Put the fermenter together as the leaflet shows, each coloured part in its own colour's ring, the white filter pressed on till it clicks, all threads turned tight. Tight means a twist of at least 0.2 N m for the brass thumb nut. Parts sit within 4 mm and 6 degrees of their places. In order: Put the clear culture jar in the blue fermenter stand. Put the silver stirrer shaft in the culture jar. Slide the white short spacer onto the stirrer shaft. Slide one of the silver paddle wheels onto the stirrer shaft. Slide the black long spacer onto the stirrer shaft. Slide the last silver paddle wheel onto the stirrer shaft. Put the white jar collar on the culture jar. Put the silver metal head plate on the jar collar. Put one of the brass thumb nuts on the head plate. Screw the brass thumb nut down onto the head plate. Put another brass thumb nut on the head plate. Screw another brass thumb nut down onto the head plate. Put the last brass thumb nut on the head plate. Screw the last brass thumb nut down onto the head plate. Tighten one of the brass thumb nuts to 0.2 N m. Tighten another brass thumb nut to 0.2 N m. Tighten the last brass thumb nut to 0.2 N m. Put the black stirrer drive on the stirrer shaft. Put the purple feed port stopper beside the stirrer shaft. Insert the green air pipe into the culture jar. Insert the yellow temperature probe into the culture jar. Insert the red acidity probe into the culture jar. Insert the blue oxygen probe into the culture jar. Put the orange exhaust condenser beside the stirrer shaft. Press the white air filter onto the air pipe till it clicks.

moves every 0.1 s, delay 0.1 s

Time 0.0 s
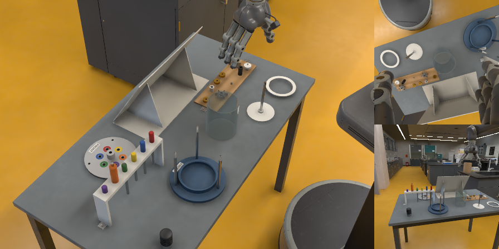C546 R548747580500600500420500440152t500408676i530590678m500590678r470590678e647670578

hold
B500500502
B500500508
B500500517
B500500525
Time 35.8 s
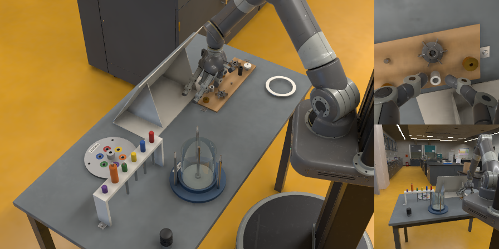C546 R523843639497600497428495431030t500472676i530624657m500525678r470624657e568698595

Rt500505500m500496500
Rt500506500
Rt500506500m500496500
Rt500506500m500496500
Rt500506500m500496500
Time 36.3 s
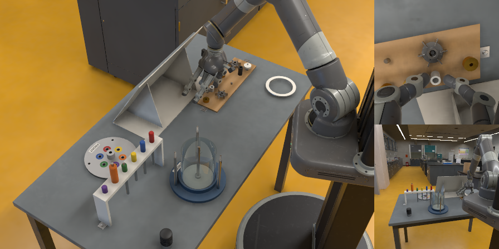C546 R523843639497600497428495431022t500477676i530624657m500522678r470625657e568698595

Rt500506500m500496500
Rt500503500m500499500
Rt500503498i500499500m500495498r500498502
Rt500506497i500496503m500489496r500493506
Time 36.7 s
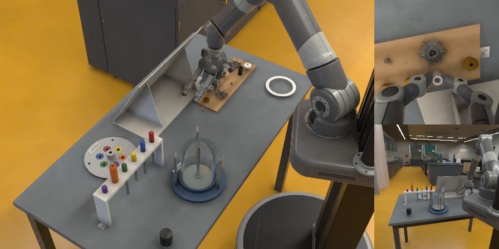C546 R523843639497600497428495431015t500481677i530624657m500520678r470625657e568698595

Rt500509496i500493506m500484494r500493506
R500499500i500493505m500486495r500492506
R500490500t500509497i500494504m500486495r500492506
R500480499i500495503r500492506
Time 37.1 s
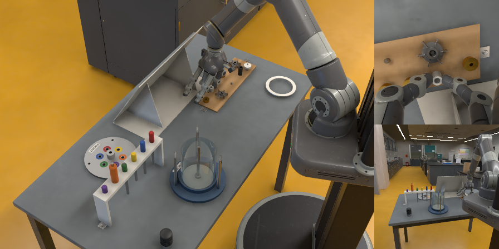C546 R523843639497600497428495431012t500482676i530614666m500518678r470618663e568698595

R500469496i500499500r500492505
R499461492500499500500r500492505
R497455480500498500500i500504497r500492505
R495453468500497499500i500505497r500492505
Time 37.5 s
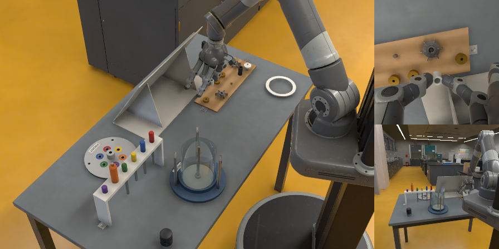C546 R523830638496600497428495430012t500482676i530603673m500518678r470607670e572691589

R494458457500496499500r500492504
R493465450499496499500
R492471445499496499500
R492476442499495500500r500497501
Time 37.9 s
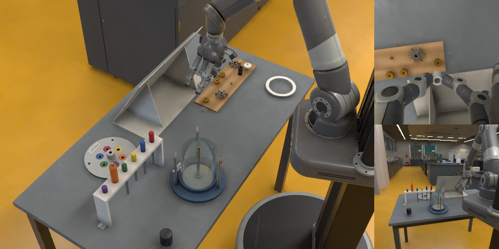C546 R520812620497600497432496427012t500482676i530607671m500518678r470598675e579678572

R492480440499495500500
R492482440499495499500
R491483440499495499500
R491483441499495500500
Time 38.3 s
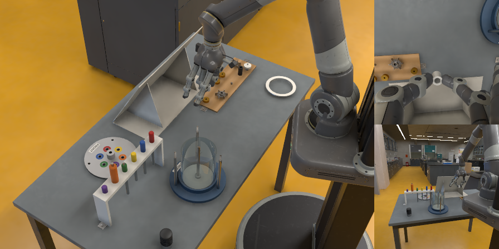C546 R517802594497600497438496422012t500482676i530608670m500518678r470595676e586671557

R491483440499494500500
R492484440499494499500
R491484441499495499500
R491483441499495500500
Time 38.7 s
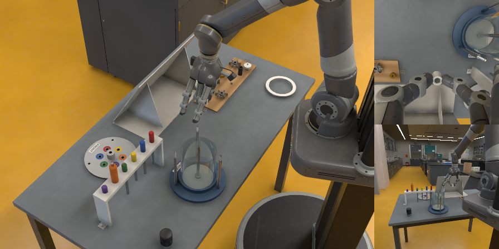C546 R513795568498600497445496417012t500482676i530608670m500518678r470595676e592668547

R492483440499495500500
R492484441499495500500
R491487444499495500500
R492492450499495500500
